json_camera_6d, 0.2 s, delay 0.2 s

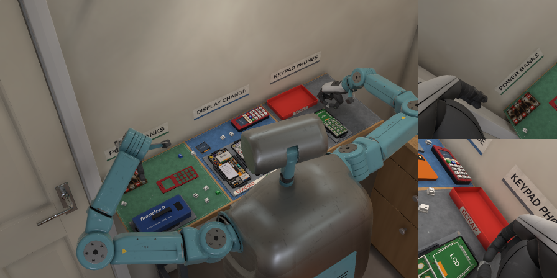R 462 -129 2118, 2 67 74, -78 -46 43, 0, tips 17 35 106, 19 56 108, 6 45 63. L -223 73 1598, 4 67 74, 53 61 -58, 96, tips 15 12 123, 21 -106 124, 4 -106 125. Base. Camera 1551, -4 -67 -74
{"right": {"position": [0.462, -0.129, 2.118], "rotation": [-0.629, 0.587, -0.510, -0.777, -0.459, 0.430], "gripper": 0.000, "thumb": [0.017, 0.035, 0.106], "index": [0.019, 0.056, 0.108], "middle": [0.006, 0.045, 0.063]}, "left": {"position": [-0.223, 0.073, 1.598], "rotation": [0.844, -0.420, 0.332, 0.534, 0.614, -0.581], "gripper": 0.096, "thumb": [0.015, 0.012, 0.123], "index": [0.021, -0.106, 0.124], "middle": [0.004, -0.106, 0.125]}, "base": [0.000, 0.000, 0.000]}

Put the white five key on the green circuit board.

{"right": {"position": [0.467, -0.110, 2.099], "rotation": [-0.353, 0.689, -0.633, -0.935, -0.248, 0.252], "gripper": 0.000, "thumb": [0.018, 0.040, 0.104], "index": [0.019, 0.052, 0.106], "middle": [0.006, 0.045, 0.062]}, "left": {"position": [-0.223, 0.073, 1.598], "rotation": [0.844, -0.420, 0.333, 0.534, 0.614, -0.581], "gripper": 0.096, "thumb": [0.015, 0.012, 0.123], "index": [0.021, -0.106, 0.124], "middle": [0.004, -0.106, 0.125]}, "base": [0.000, 0.000, 0.000]}
